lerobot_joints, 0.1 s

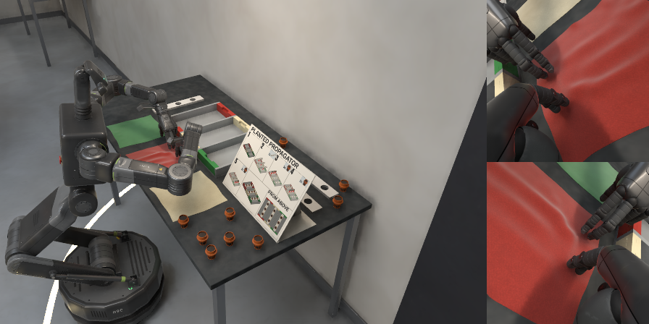R joints 90 30 -80 100 101 -68 -36, 443 -10 27, 1 -6 -100, -20 98 -6, 96, tips 15 -12 123, 24 106 124, 7 107 126, -10 40 66, -22 39 60. L joints 86 65 -77 122 99 -63 -25, 401 182 28, -2 6 -100, -21 98 6, 96, tips 15 12 123, 24 -105 124, 6 -106 125, -10 -40 66, -21 -39 60. Torso joints 178. Base. Camera 140 -1580 1157, 29 76 -59, 93 -36 1
{"right_j1.pos": 89.9, "right_j2.pos": 30.2, "right_j3.pos": -80.4, "right_j4.pos": 100.2, "right_j5.pos": 101.3, "right_j6.pos": -68.2, "right_j7.pos": -35.7, "right_grip.pos": 100, "right_thumb_x.pos": 15.0, "right_thumb_y.pos": -12.5, "right_thumb_z.pos": 122.8, "right_index_x.pos": 23.8, "right_index_y.pos": 106.1, "right_index_z.pos": 124.2, "right_middle_x.pos": 6.6, "right_middle_y.pos": 106.6, "right_middle_z.pos": 125.6, "right_ring_x.pos": -9.6, "right_ring_y.pos": 40.4, "right_ring_z.pos": 66.2, "right_little_x.pos": -21.7, "right_little_y.pos": 38.7, "right_little_z.pos": 60.0, "left_j1.pos": 85.7, "left_j2.pos": 65.3, "left_j3.pos": -76.9, "left_j4.pos": 122.0, "left_j5.pos": 98.7, "left_j6.pos": -62.7, "left_j7.pos": -25.1, "left_grip.pos": 100, "left_thumb_x.pos": 14.8, "left_thumb_y.pos": 12.1, "left_thumb_z.pos": 123.0, "left_index_x.pos": 24.1, "left_index_y.pos": -105.5, "left_index_z.pos": 124.3, "left_middle_x.pos": 6.3, "left_middle_y.pos": -106.2, "left_middle_z.pos": 125.5, "left_ring_x.pos": -10.1, "left_ring_y.pos": -40.4, "left_ring_z.pos": 66.1, "left_little_x.pos": -21.3, "left_little_y.pos": -39.0, "left_little_z.pos": 59.6, "t1.pos": 177.7, "forward.pos": 0.0, "left.pos": 0.0, "turn_left.pos": 0.0}

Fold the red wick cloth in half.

{"right_j1.pos": 89.2, "right_j2.pos": 29.9, "right_j3.pos": -80.7, "right_j4.pos": 100.0, "right_j5.pos": 100.7, "right_j6.pos": -67.7, "right_j7.pos": -35.7, "right_grip.pos": 100, "right_thumb_x.pos": 15.0, "right_thumb_y.pos": -12.5, "right_thumb_z.pos": 122.8, "right_index_x.pos": 23.7, "right_index_y.pos": 105.4, "right_index_z.pos": 124.1, "right_middle_x.pos": 6.6, "right_middle_y.pos": 106.7, "right_middle_z.pos": 125.6, "right_ring_x.pos": -9.6, "right_ring_y.pos": 40.7, "right_ring_z.pos": 65.9, "right_little_x.pos": -21.5, "right_little_y.pos": 38.7, "right_little_z.pos": 60.1, "left_j1.pos": 85.0, "left_j2.pos": 64.8, "left_j3.pos": -77.3, "left_j4.pos": 121.8, "left_j5.pos": 97.8, "left_j6.pos": -62.0, "left_j7.pos": -25.0, "left_grip.pos": 100, "left_thumb_x.pos": 14.8, "left_thumb_y.pos": 12.1, "left_thumb_z.pos": 123.5, "left_index_x.pos": 24.1, "left_index_y.pos": -105.4, "left_index_z.pos": 124.3, "left_middle_x.pos": 6.3, "left_middle_y.pos": -106.4, "left_middle_z.pos": 125.5, "left_ring_x.pos": -10.2, "left_ring_y.pos": -40.8, "left_ring_z.pos": 66.0, "left_little_x.pos": -20.6, "left_little_y.pos": -39.0, "left_little_z.pos": 59.3, "t1.pos": 177.7, "forward.pos": 0.0, "left.pos": 0.0, "turn_left.pos": 0.0}
